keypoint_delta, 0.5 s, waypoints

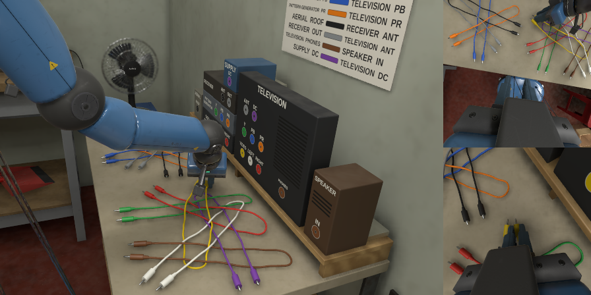R -16 510 857, -1 84 55, 100 0 2, 11. L -308 325 806, 39 91 16, 38 0 -93, 27. Base. Camera 1308, 2 43 90, 100 -5 0

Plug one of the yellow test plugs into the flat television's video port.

R475422508568509482543509462 L500500500 B500500500
